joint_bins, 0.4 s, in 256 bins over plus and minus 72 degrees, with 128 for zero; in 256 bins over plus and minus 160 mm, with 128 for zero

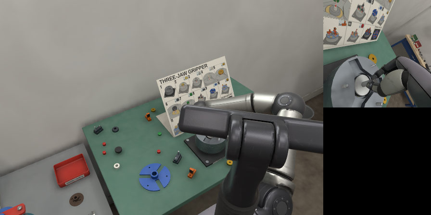R joints 141 49 27 109 -99 -83 119, 476 -322 969, -4 -3 -100, 28 -96 2, 1, tips 13 29 104, 13 47 105, 5 38 52, -9 36 47. Torso joints 752. Base. Camera -79 202 1721, 69 -35 -64, -49 -87 -5

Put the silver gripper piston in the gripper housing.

126 128 127 128 127 130 130 1 128 128 128 128 128 128 128 128 128 128 128 128 128 128 128 128
